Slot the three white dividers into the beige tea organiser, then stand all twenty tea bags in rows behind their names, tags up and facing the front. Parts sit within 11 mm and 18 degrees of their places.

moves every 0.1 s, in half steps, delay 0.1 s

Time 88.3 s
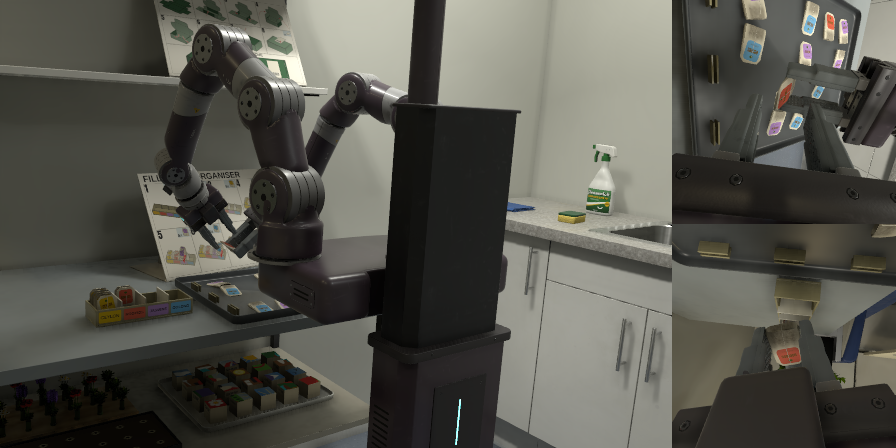C510 R447580623435567464565525428030e516485620 L443570616536574557567437539041e451470558

L509510520
L508510519503498498460
L507506510504498499460
L504500502503498500470
L503498498500500500500
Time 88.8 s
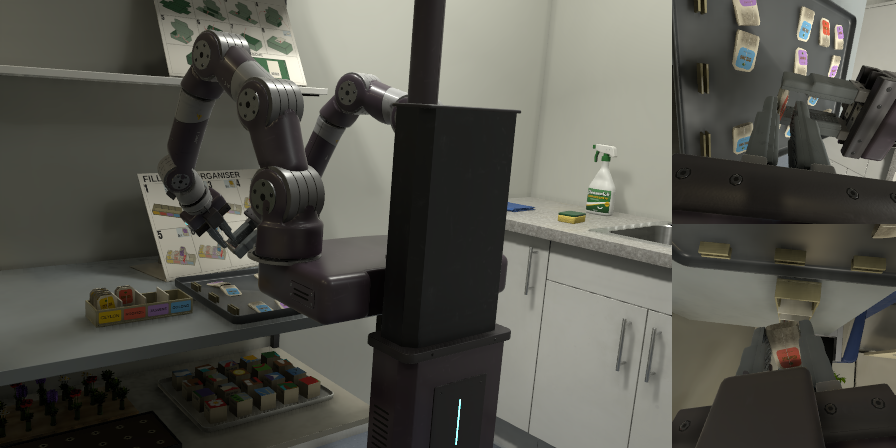C510 R447581623435567464565525428030e516485620 L444573620536572560566435538004e450473560

R502498499500500500519
hold
hold
R502498499
R504496499 L500496497
R517488507503498500500 L492486489500502503500
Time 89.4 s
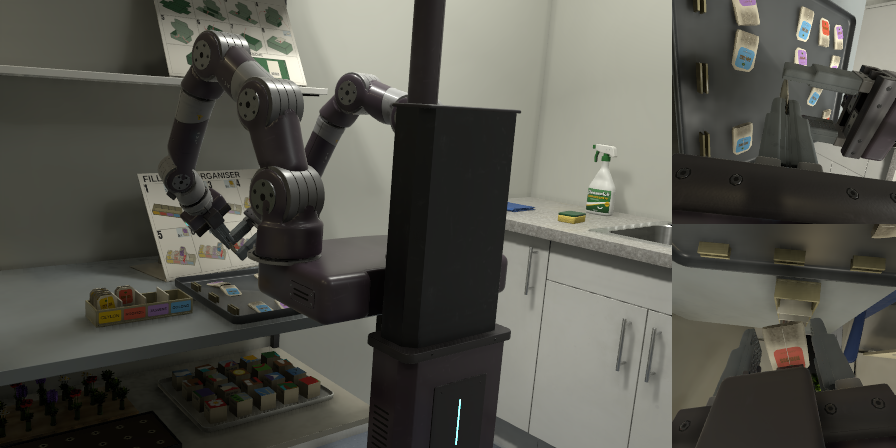C510 R447581623435567464565524428050e516485620 L444573620536572560566435538001e450473560

R536480516508494497500 L482478474500508510500
R563480527522476490500 L467478460498528526500
R587488534536454482500 L453482450497552541500
R611500544546438478500 L438490443494568551500
R626512551546430475500 L428498438490574556500
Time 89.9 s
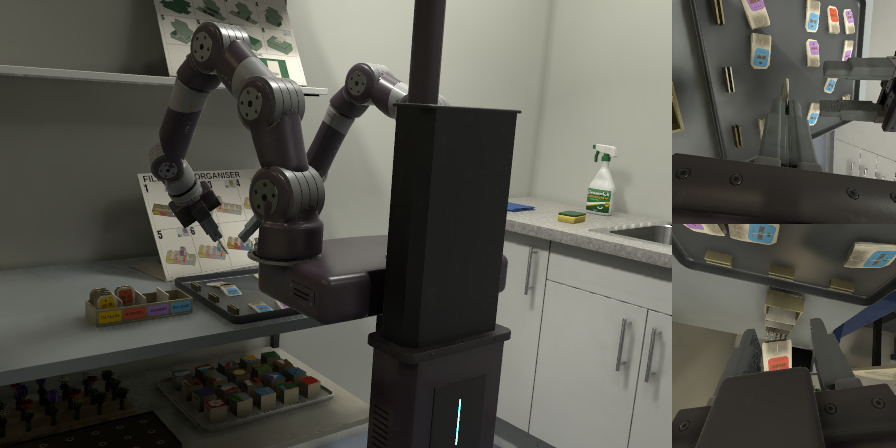C510 R459577628446576464578529444050e522478620 L437569612535578553582448523001e450469556

R637522553542428473500 L420504434487576555500
R641530555538428474500 L416508432486576554500
R643536554534428476500 L414512433484578550500
R639542552533428477500 L416516436481580550500
R631550548528424478500 L421522443480580548500
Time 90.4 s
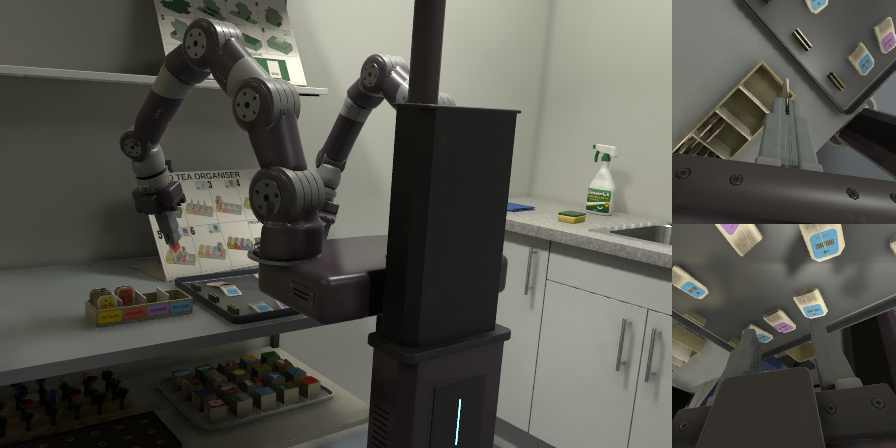C510 R494583641484595472597520511050e531474623 L416570596520595526592490463001e447469553

R617556542525422480500 L430530449479574544500
R588556531520438486500 L444538461484554533500
R556548517513458491500 L459540473490530521500
R529528507508478494500 L479528483495512511500
hold
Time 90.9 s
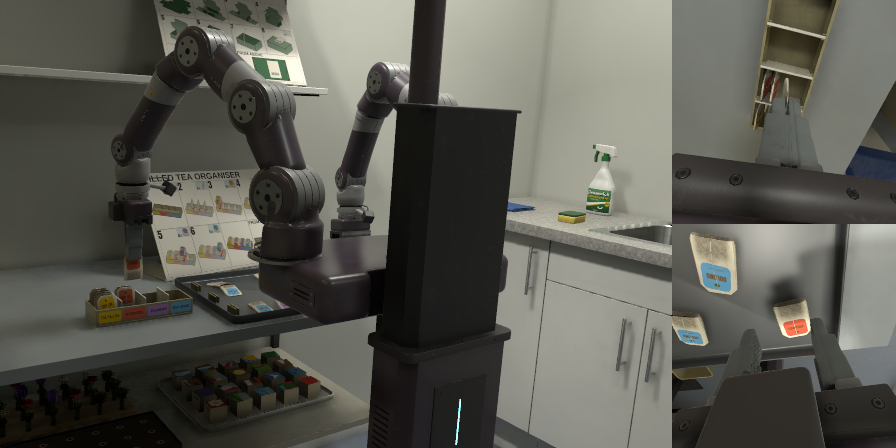C510 R519596649507599488577502564050e533478628 L399578585497600508561508421002e443472555

L500500497498502501500
R502500499
L503498500
L503500500
R502510499 L503510500
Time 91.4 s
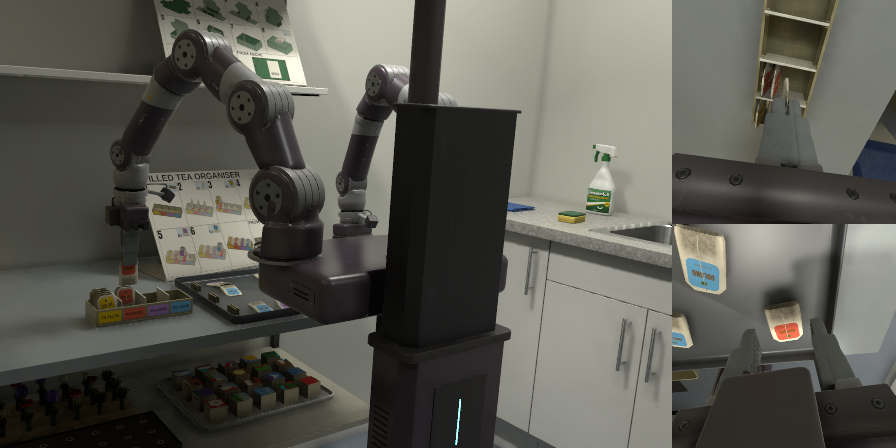C510 R520598650509599490574500567050e533479628 L398580584496600506559508419002e442473555

R503522498 L503524500501500502500
R505540497499502498500 L503544500
R507548495 L503556500
R505542494 L500556500
R504526495 L502546499
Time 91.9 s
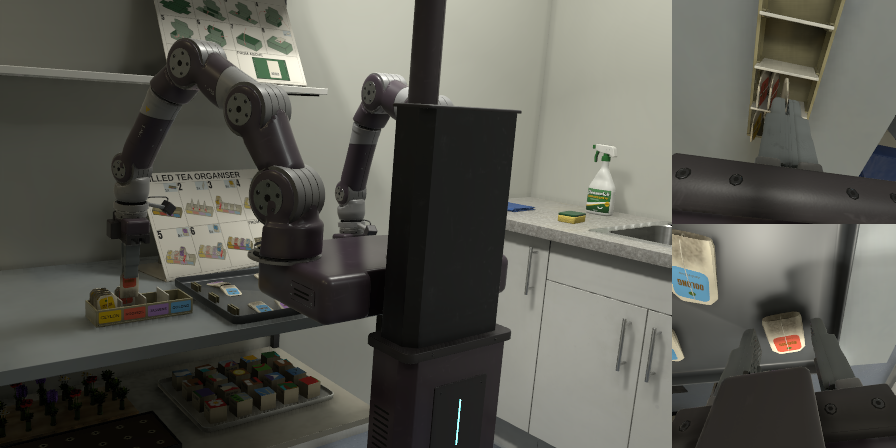C510 R521606649510599489575500566050e530485632 L398589585495600506559508419002e439478557

R503512498 L503528498
R503502498501500502478 L503512498501500502510
L502502499500500500507
hold
R500500500
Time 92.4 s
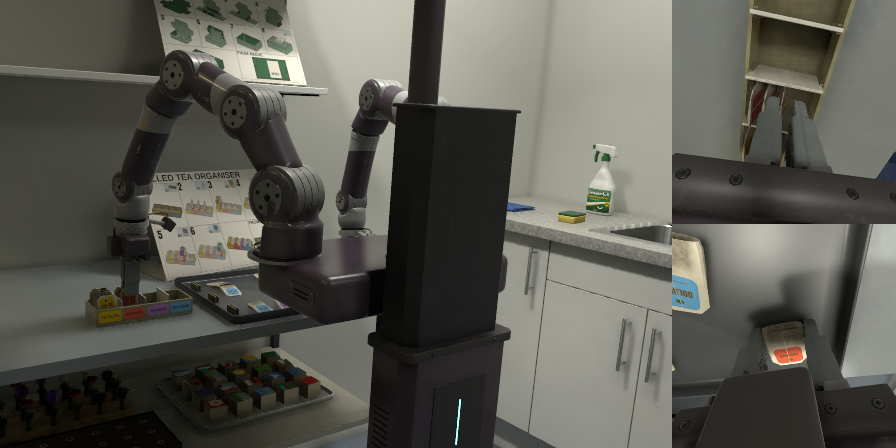C510 R521609648509599489575500566035e530487633 L398596585495600507559508419008e436482559

R500496500
R497476500500502500500 L502496499
R489454495498508501500 L503488498
R469440487492530506500 L506458501502494499500
R446436479485552510500 L510432503504484495535
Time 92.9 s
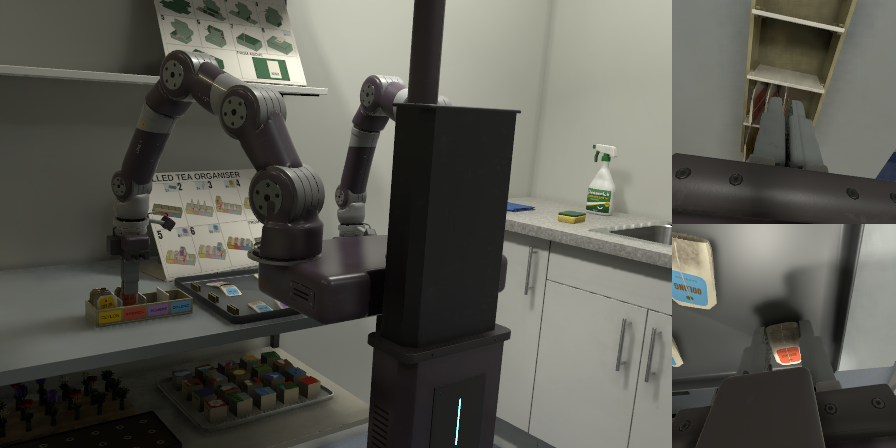C510 R520605649509599489576500564030e531484631 L398595585495600506559508419007e436482559

R419436471479566515500 L522432514510462483500
R395440466475570517500 L540446526515438470500
R382444463472570519500 L556452539518424463500
R378448461472566522500 L570452548520420459500
R376454460468564525500 L586452560520418455500
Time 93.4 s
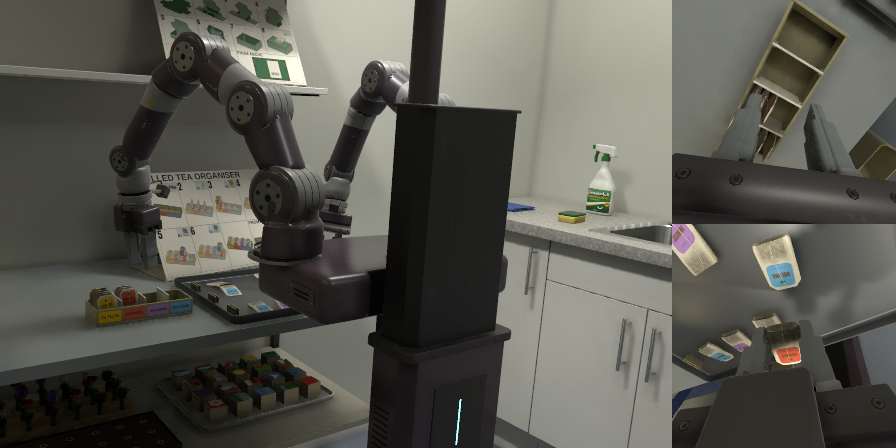C510 R498589642487596474598517513030e530477626 L406580590508598517586501450042e442473555

R375458461466566524500 L596452567519420450500
R376464462461568525500 L600456574519422447500
R383470465460566526500 L601460578517424444500
R398482469458562524500 L598470578513430442500
R417492475462554522500 L592482575511438443500
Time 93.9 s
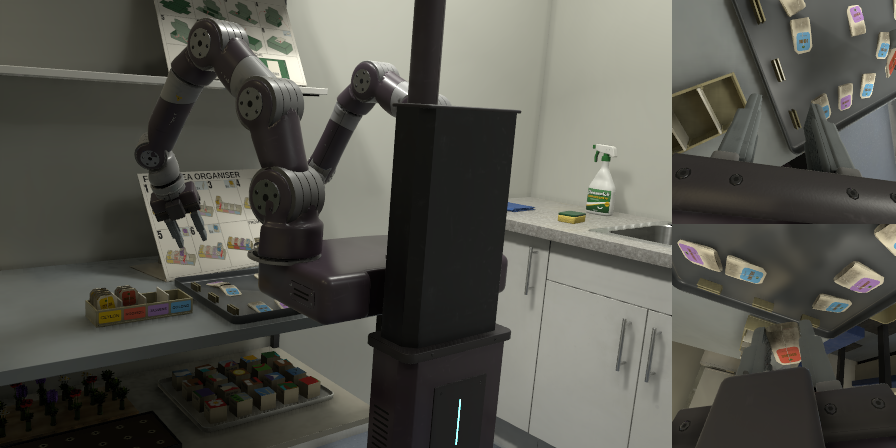C510 R469580634455582466585529456030e524478622 L428570605526587541594468509042e450468554

R446500482474534516500 L577500565507462458500
R470500489487516509500 L561514552504488475500
R489500495 L536512531
R499500498 L515504511502500496500
hold
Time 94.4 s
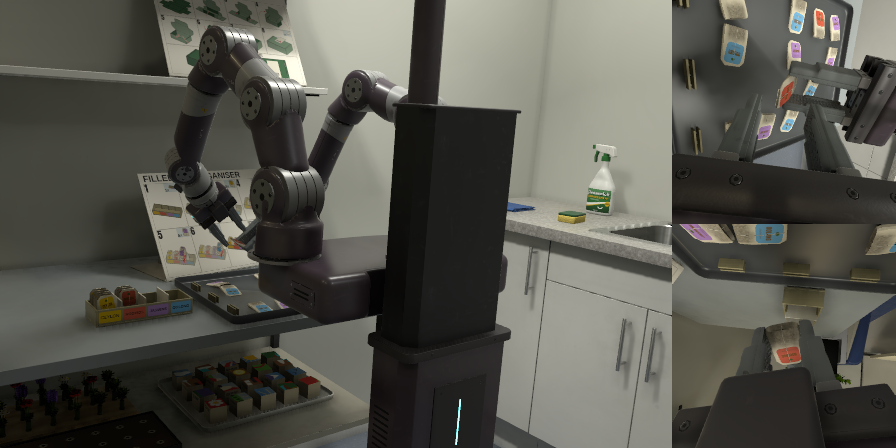C510 R452580629434568467562525426030e520483622 L448570622538573556568436536042e453470561

hold
hold
hold
L500500500
hold
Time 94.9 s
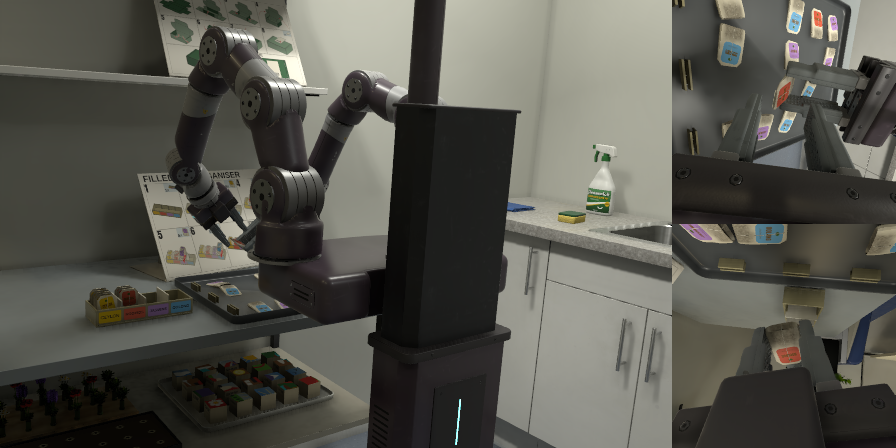C510 R452580629434567467562525426030e520483622 L448570622539573557568436536042e453471561

hold
L502498499
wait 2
L503502508503498500500
L506506515504498502500
L507510517505498504500
L508510514502498503460
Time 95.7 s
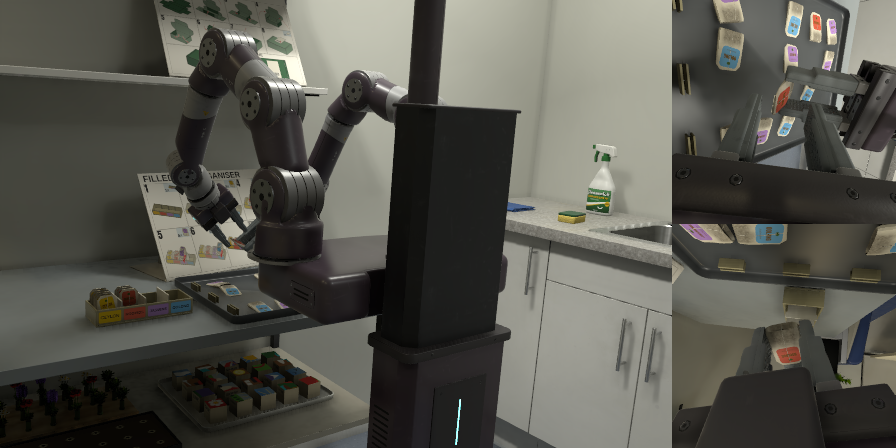C510 R452580629434567467562525426030e520483622 L448571624538572558568436535042e453472562

L506506508501498502460
L502500503501498502463
hold
R499496498501500502519
hold
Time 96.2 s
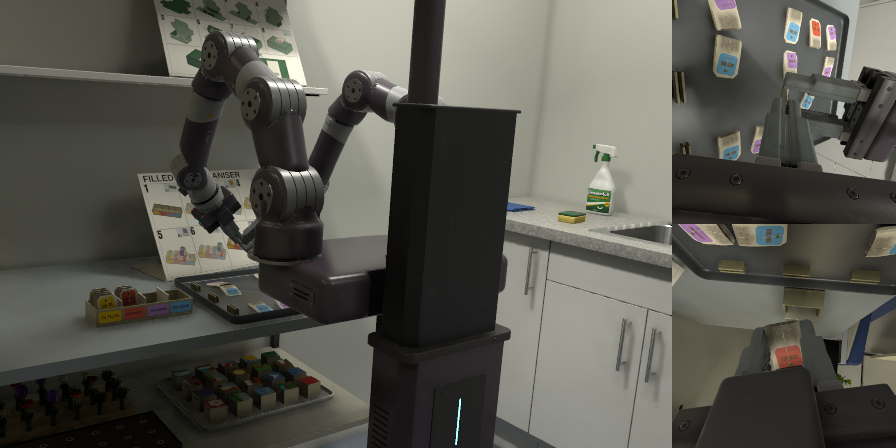C510 R453580629434568467562525426032e520483622 L449572626536572560569436535001e453472563

R500498497
hold
R504496499 L500496497500502500500
R514488510502498499500 L492488486500504503500
R527478520506494498500 L481478472500508507500
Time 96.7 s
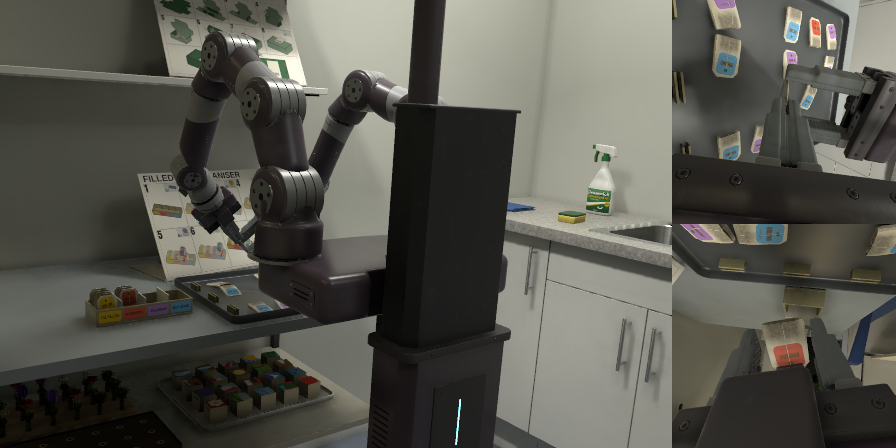C510 R453579629434567467562525426050e520483622 L449572625536572559569436535001e453473563

R539478539519476496500 L465476454500526524500
R550486558533456491500 L450482440497548541500
R553502580543442485500 L435492431492564552500
R553516593548436481500 L423500425490572556500
R549530602547434480500 L412506420487576555500
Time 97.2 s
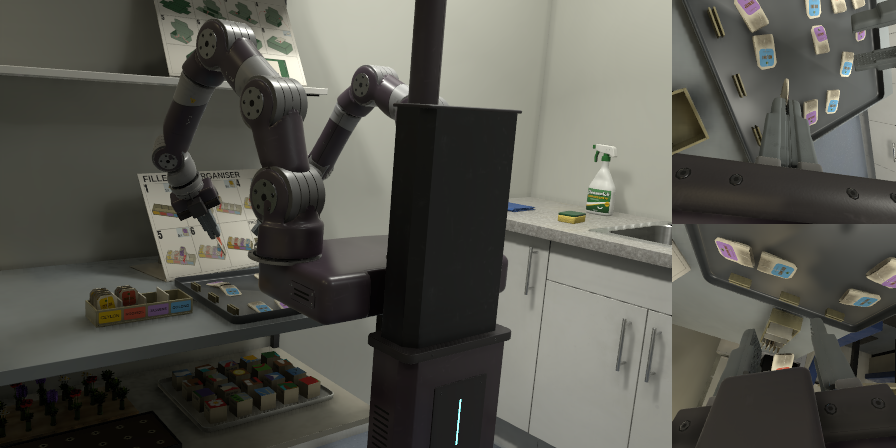C510 R464577644451580466584534458050e525480626 L436568612531583546592462505001e453468556

R548536603548432478500 L409508415485578555500
R543542599547430477500 L408514413481578553500
R538546593546430478500 L410518417480578551500
R533550582544432476500 L416524425479578547500
R528550568543434477500 L424530433478574542500
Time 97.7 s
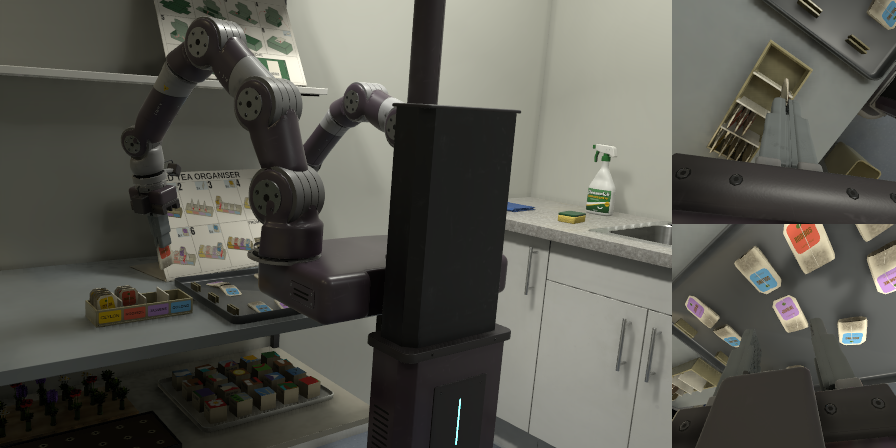C510 R476587669485597482594520528050e521489635 L412571591511598519582502443001e449468553

R519548548533448481500 L442538448482552530500
R511542529522468487500 L460540464488528518500
R506526515513484494500 L481528479492512510500
L494510492
hold
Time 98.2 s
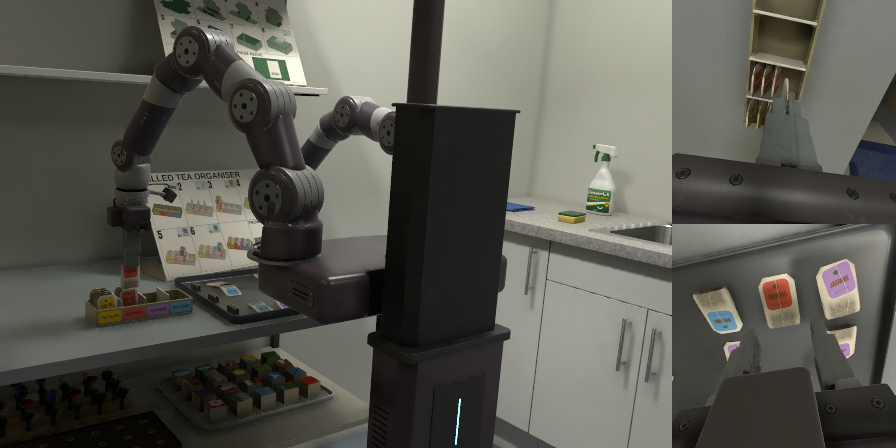C510 R479597678500600499581500559050e516497637 L400580582496600507558508419001e444472553

hold
hold
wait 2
R500500497
hold
hold
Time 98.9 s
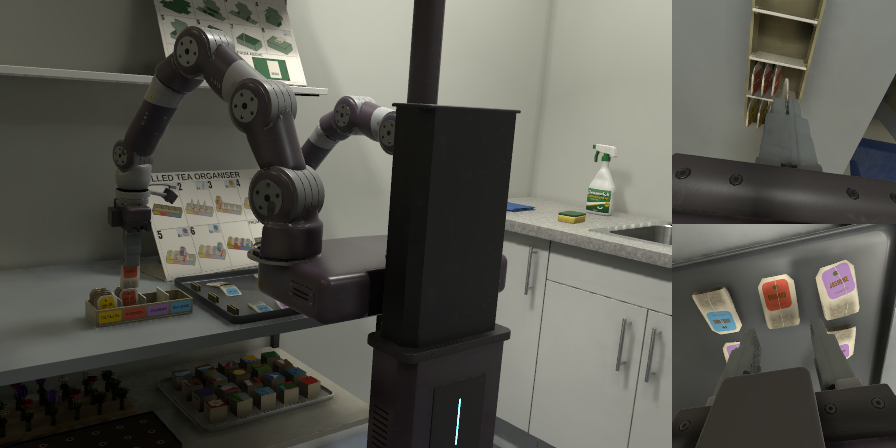C510 R479598678500600500581500559050e516497637 L400580582495600506558508419001e444472553

hold
R502510499 L502510499
R500522500 L503526500
R500540500 L503544500500498500500
R500550500 L503556500
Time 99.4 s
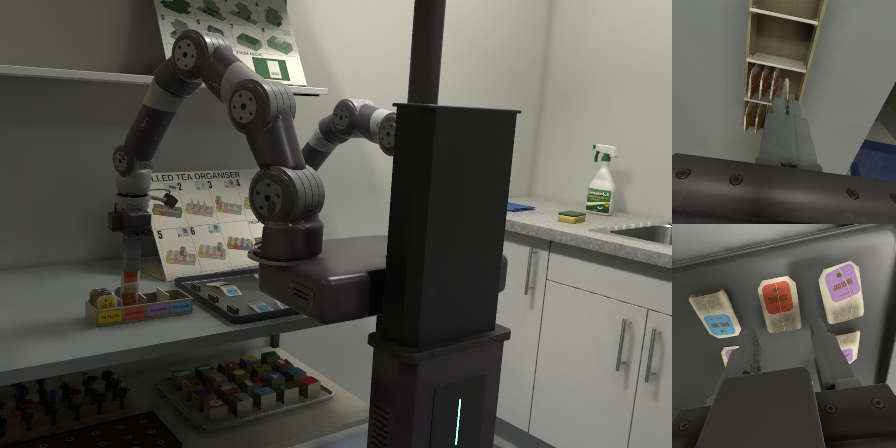C510 R479601678500600500581500559050e515499637 L400584582495600506558508419001e442473554

R502546499 L502556499
R502530499 L502548499
R502514499 L503530498
R502502499501500502478 L502512499501500502510
L502502499501500502507
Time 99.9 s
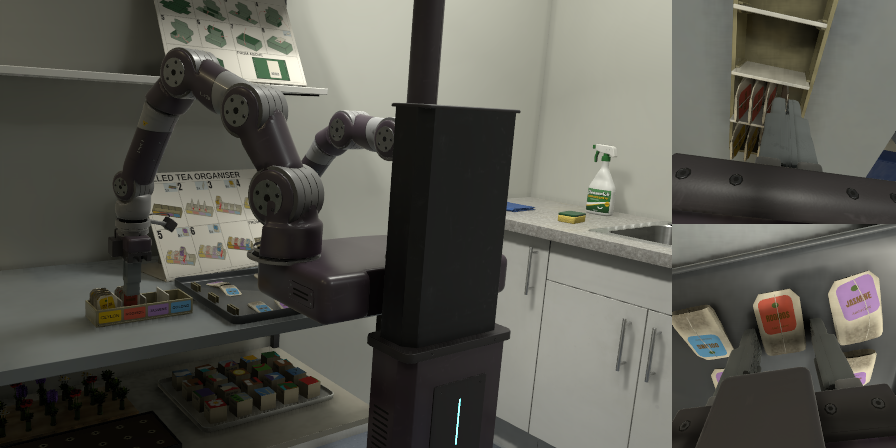C510 R479610678500600500581500559050e513506639 L400596582496600506559507420006e437481558

hold
hold
R502496499
R500484497500498500500 L502496499
R494466492498492504500 L502490499
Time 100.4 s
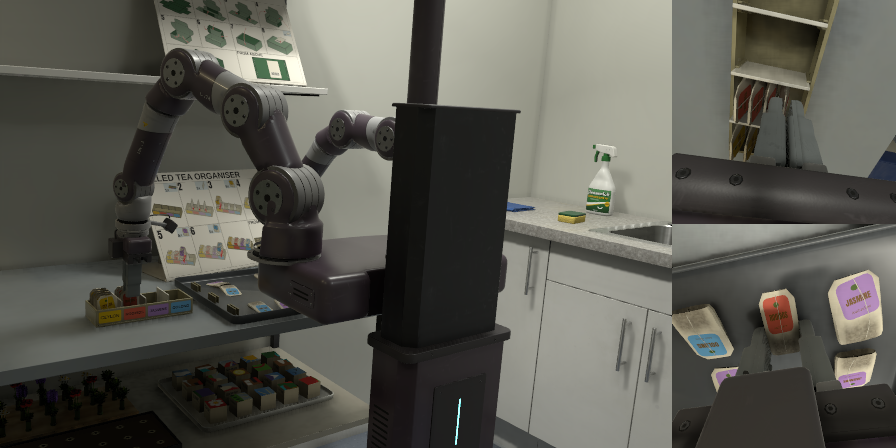C510 R479609678500600500580500559030e513505639 L400596582495600506559508420006e437481558

R480446482494474512500 L503470500502496499500
R464434469490454521500 L505450504504490495500
R445434456490436531500 L508438511509472489500
R431438443490424539500 L512440521515452482523
R419444437495418545500 L517446535519436475500
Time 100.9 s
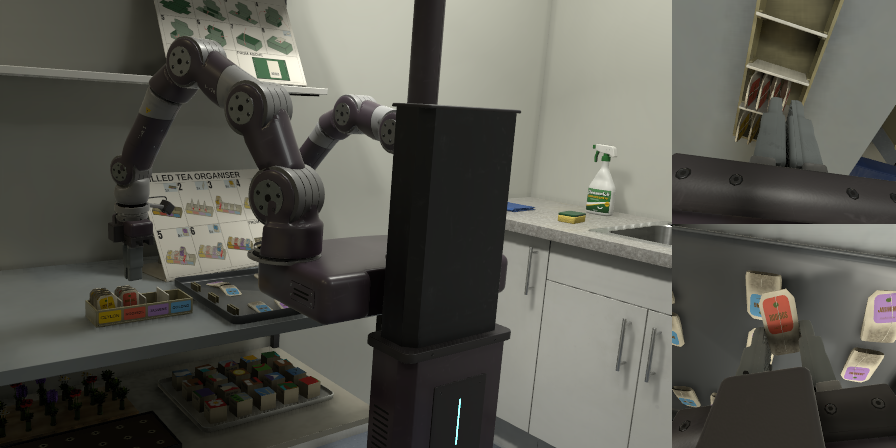C510 R469595671484598491552516584030e515496636 L401586584499599511570508429006e440476555

R411446433502418548500 L522452548523428470500
R405450427508420550500 L524454559528424466500
R406452424513422554500 L525454568528424463500
R407456426520426557500 L528454575529426461500
R407460431525430560500 L530456581529428458500
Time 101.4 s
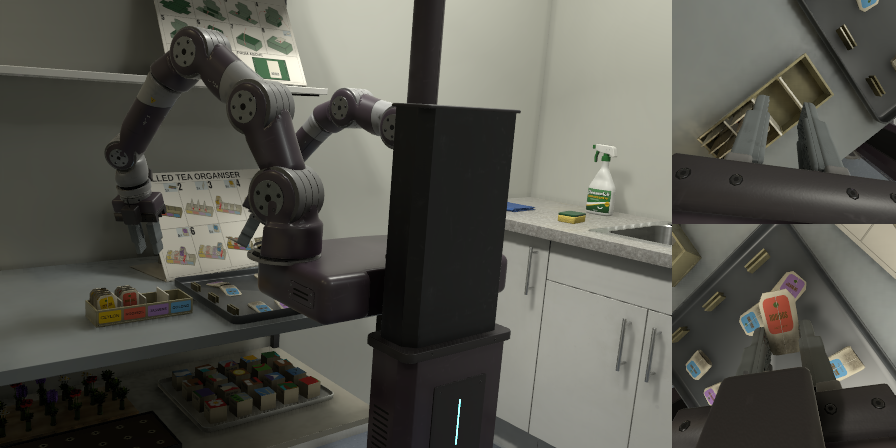C510 R445583653456586475476515596030e513493630 L407574598513593535599491487029e442472552

R411468435531434561500 L528462583530430455500
R417476441535440561500 L528468583531432454500
R428486450533452555500 L528480583530442455500
R444494461528464544500e482528488 L527490581525454458500
R466498475518480529500 L523502567517474471500
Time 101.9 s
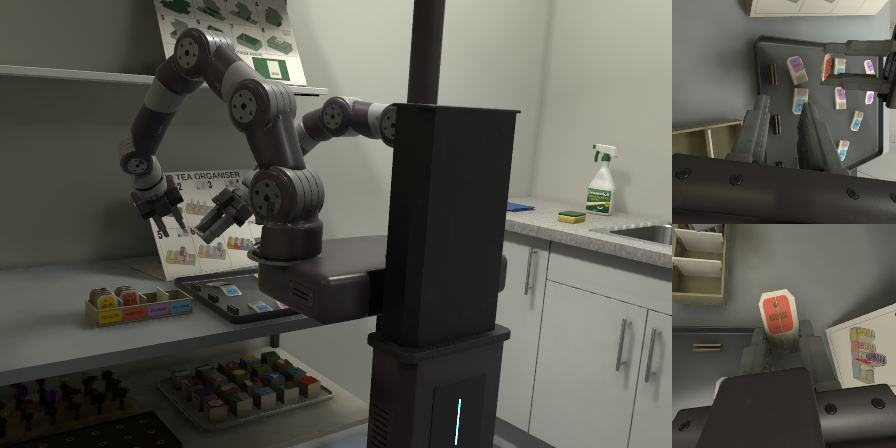C510 R423577639433567468434467568030e509498624 L414566619518574565580451534029e444473555

R484500487508490514500 L519508548509490484500
R495500493 L513506525
hold
hold
hold
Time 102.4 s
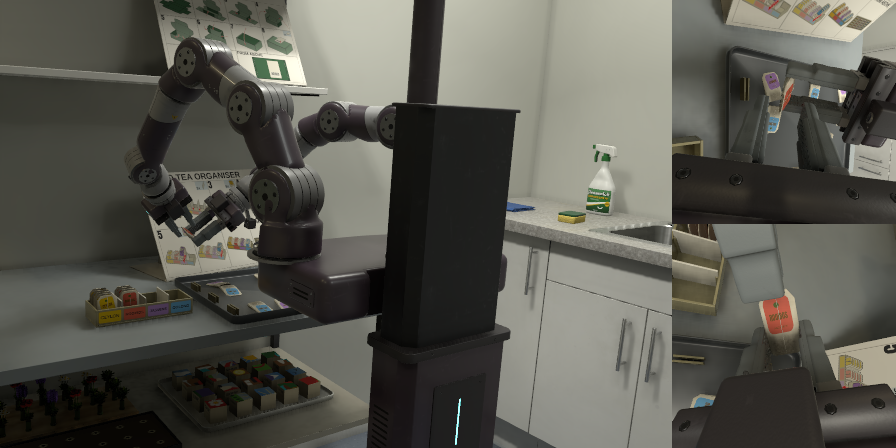C510 R419577636430563467433457561030e507501623 L417568627521569570572441537029e442476560

hold
hold
R503498500
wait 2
R503498500 L503500508503498500500
L503504518504496502500
L503506522
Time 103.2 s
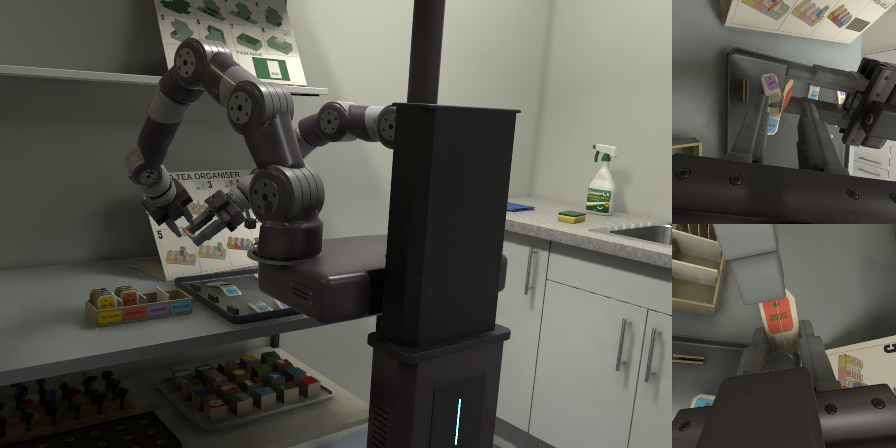C510 R419577636430563467433457561030e507501623 L417568628520568571572441537029e442476560

L504506519502498503470
L504504512
hold
hold
R502496496500500500518
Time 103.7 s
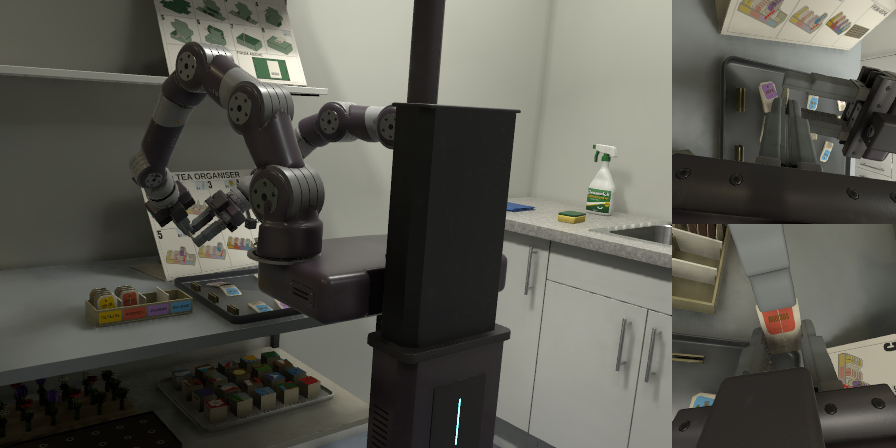C510 R420578637430563467433458561033e507501623 L417569632518567572572441537001e442478562

hold
hold
hold
R503496500 L502496496
R512490504499502498500 L501490487500502503500
R523484508495506493500 L497484475497506507500
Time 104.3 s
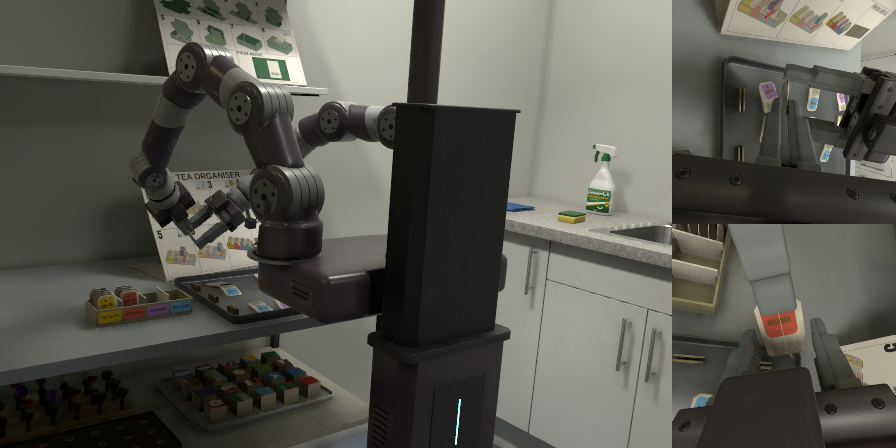C510 R420577636430563467433458561050e507501623 L418569632518567572572441537001e442478562

R535482515484518477500 L493482456491522519500
R543486516474532460500 L489484439486538532500
R543498516469544446500 L486490427478554542500
R539512514469552439500 L484498421474564547500
R535524512472562436500 L480504416473570548500
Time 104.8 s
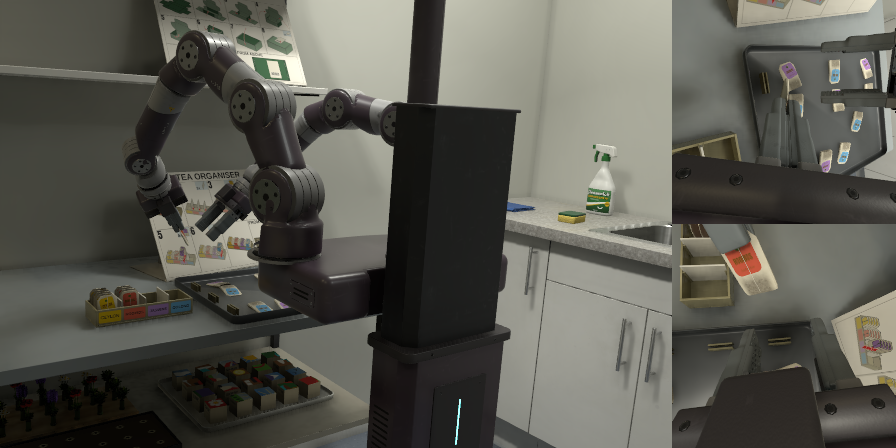C510 R428574640440574470441485580050e509493623 L415566619519577561590461521001e444473556

R532532511481568438500 L477510411472574547500
R531538513489572442500 L475512408470576545500
R529542514497578446500 L477516408469576543500
R524548513505582455500 L478520413470576541500
R519552513512584465500 L478524420469576536500
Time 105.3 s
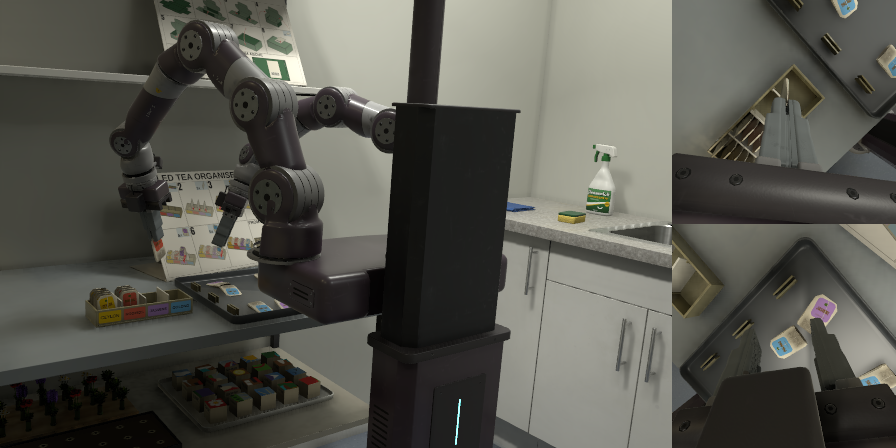C510 R436583643470594483501518598050e504493621 L408569597512595530593500463001e446469552

R515556514516578474500 L480534429473566531500
R509554513517570483500 L483540441478554525500
R505542507513548491500 L490536458484534516500
R502528503509524496500 L496526476
R501514502504508499500 L500512490498504504500
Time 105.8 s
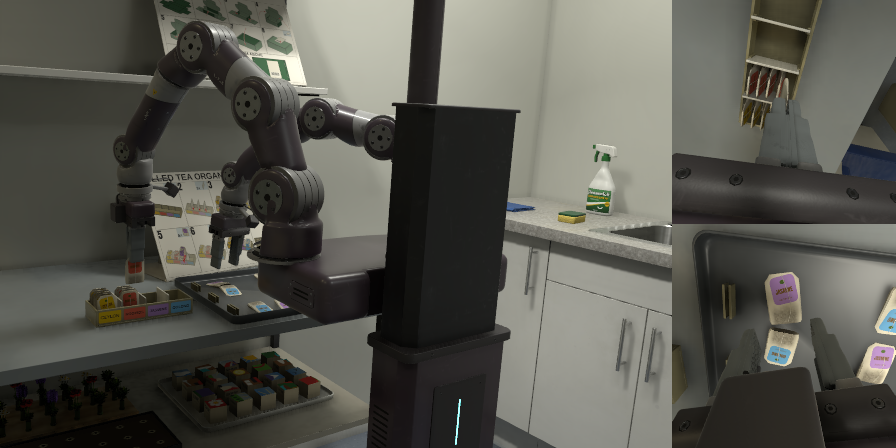C510 R439596646489599507562502579050e497500617 L402578581497600508560508421001e445470552

hold
hold
hold
hold
hold
R501508502 L503510500498500501500
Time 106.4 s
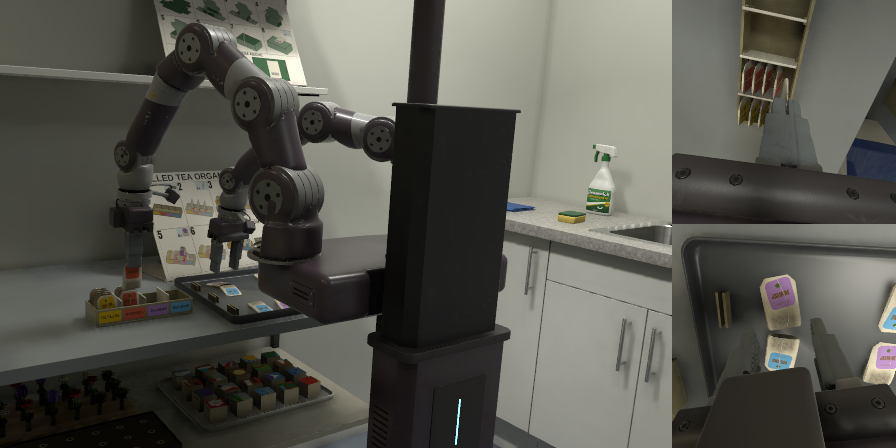C510 R439598647489599509565500576050e496501616 L402580579496600507559508420001e445471552

R500522503500502500500 L503526500
R498538504 L503544500
R495546503 L502556499
R497540502 L505558497
R498526501 L505548497
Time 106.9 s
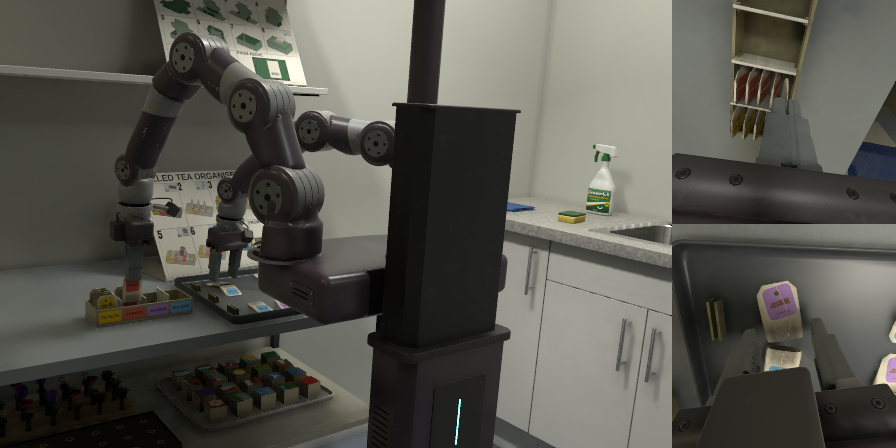C510 R438606647490599509565500576050e494508617 L402589580495600506559508419001e441476555

R503510500 L506528498
R503502500500500500477 L503512500500500500510
L503502500500500500507
hold
hold
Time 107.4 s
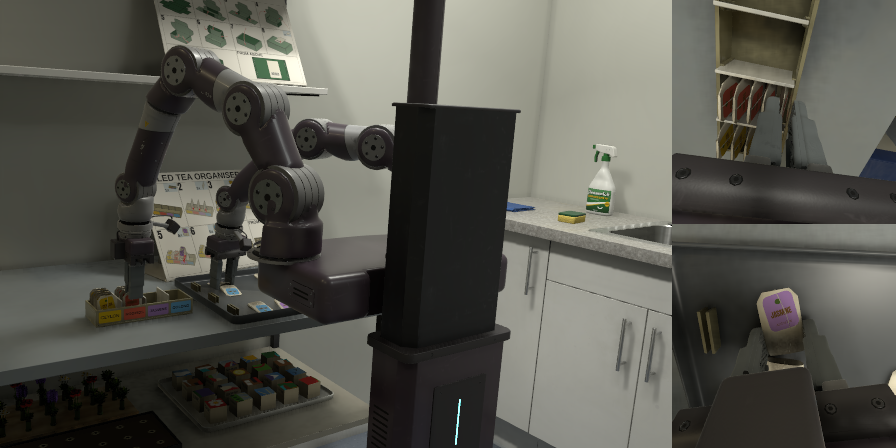C510 R437609648490599509565500576034e494511618 L402596579496600506559507419011e437480557

R503494498
R502482499498496501500
R499466496497490502500 L502490499
R490446490492474506500 L503470500500496500500
R481432479486454512500 L504448502503488498500
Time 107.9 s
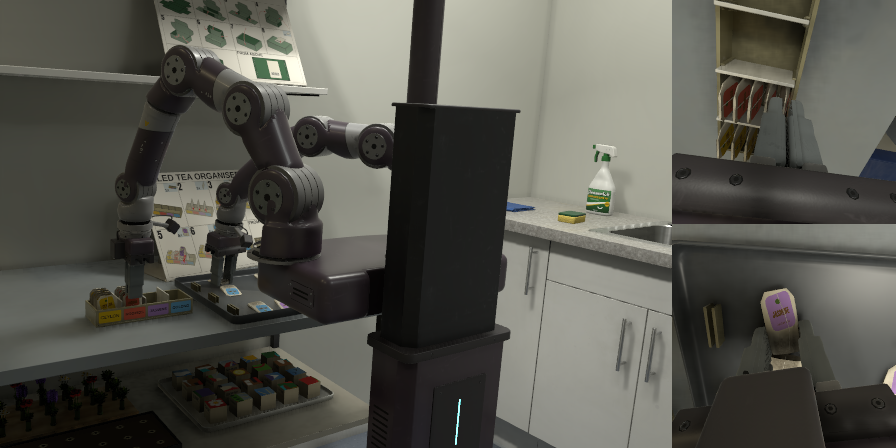C510 R437606648489599508563501578029e494508618 L402596579496600506559507419006e438480556

R472428471483432521500 L504436509509470491500
R464434462485420530500 L504436517515448482536
R454438459489418540500 L501440529522430475500
R447440456496418547500 L499446537525422470500
R443444454503422554500 L499448547529418468500
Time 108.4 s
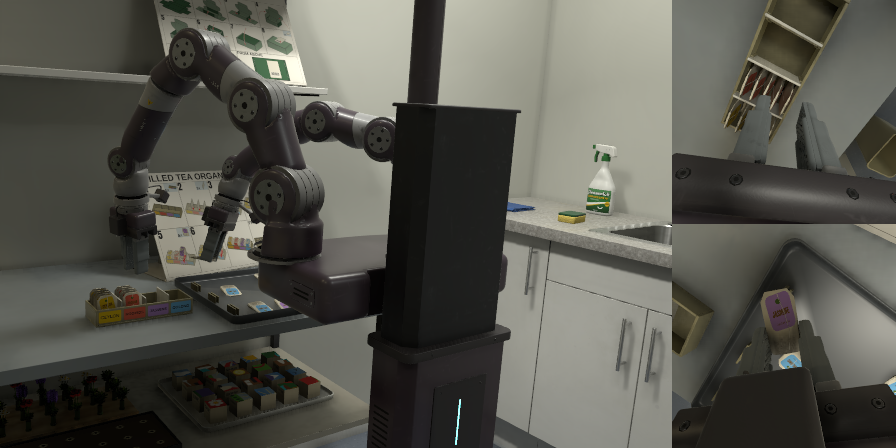C510 R428590640471594485508518598030e498501619 L403581583503599515583506445042e442473552

R443448454510426559500 L499448552530418467500
R445454456516432565500 L499448557531420464500
R444460459523438567500 L496452561534422462500
R446470462528446568500 L497460566535424459500
R449478465531454566500 L497468568536428458500
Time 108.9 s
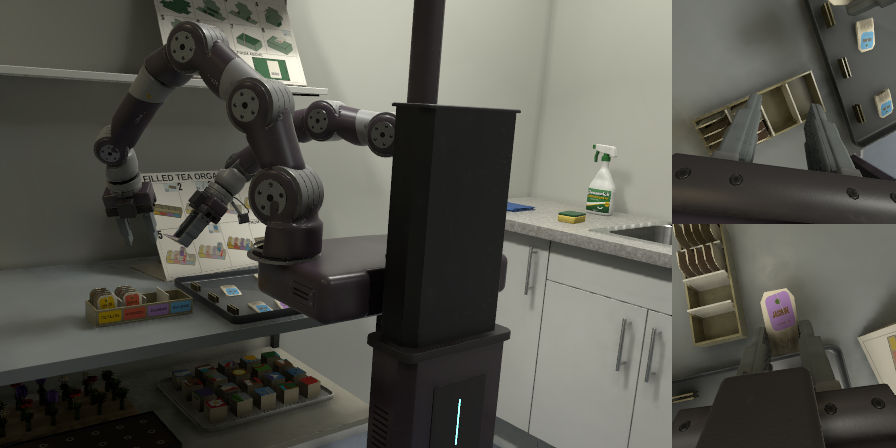C510 R413578629442575467442492581030e500501619 L402568596511588546597481512042e442471548

R459488473526466550500 L498484567531444461500
R471494479517478535500 L501498565525460470500
R484498487508490519500 L503506549515480482500
L504506527507494493500
L504502509
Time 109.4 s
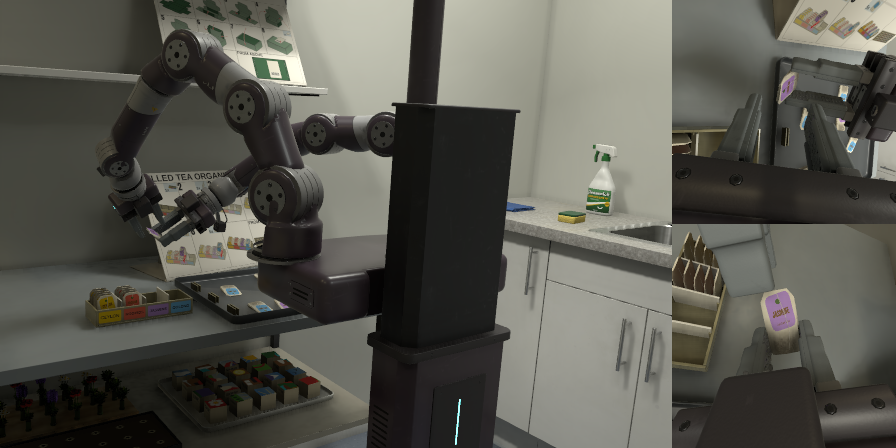C510 R403576623427557461433454558030e499508617 L402566613511572568574448543042e439474551

hold
hold
hold
L500500510501500502500
L498504518504500502500
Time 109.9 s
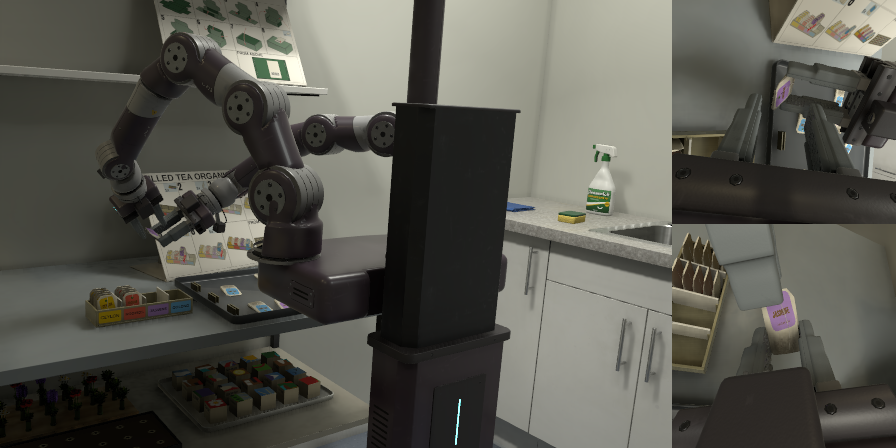C510 R403575622427556462434453558030e499508617 L402566614511571569574447542042e438475552

L500506522504500502500
L503506518504498502460
L502504510501498502460
L502500503501500502462
hold
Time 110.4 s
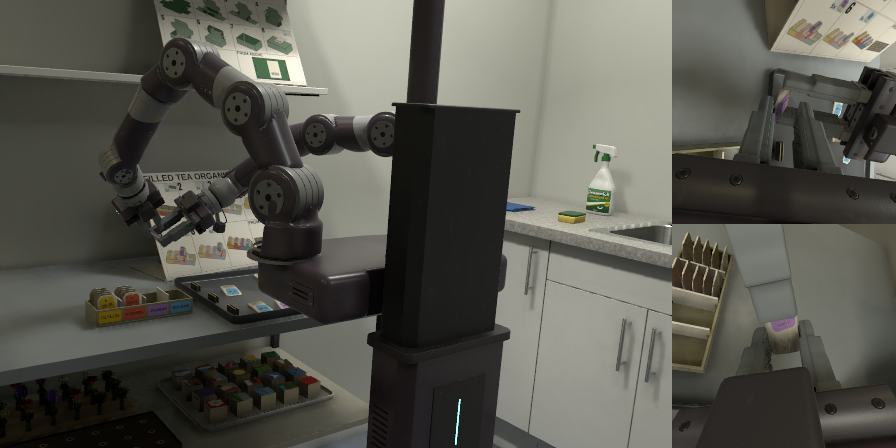C510 R403575623427556462434453558030e499508617 L401568618510570571574447542007e438477554

R500496497501498502520
hold
hold
R504496499
R506496501 L503496498
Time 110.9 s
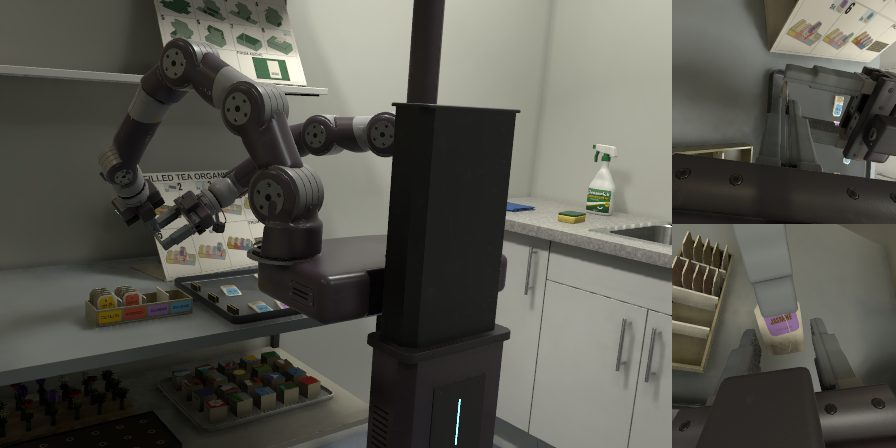C510 R402576622427556461433453558050e499508617 L401568618510569571574447541001e437477554

R516490506498502497500 L503490490498502501500
R529486514494506492500 L502482482496506505500
R552484525484518477500 L504480471490518514500
R569490532474530460500 L506484467483534521500
R582498538468540444500 L507492468478546528500
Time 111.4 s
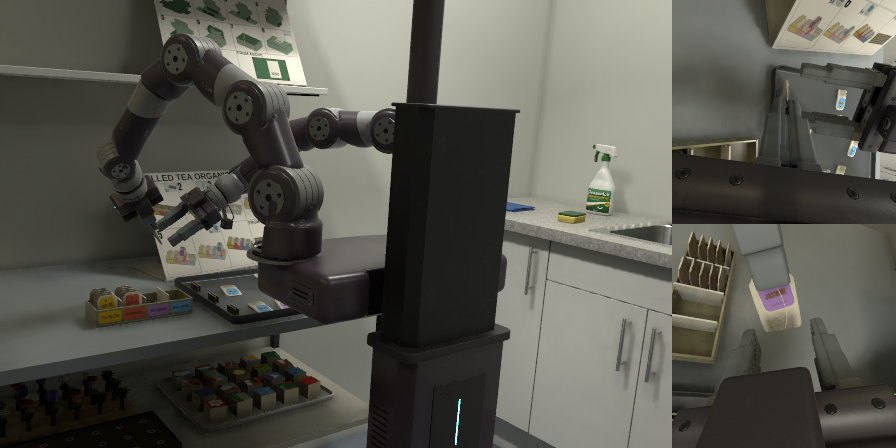C510 R408574625429560463434461564050e502503618 L401565615511572569579452538001e439475552

R586510540465548436500 L509500471474554533500
R593518542466556434500 L509504474474560533500
R600522545469562434500 L510506473476560532500
R604526547472566436500 L510510473476560532500
R605530546478568437500 L508512473476562532500
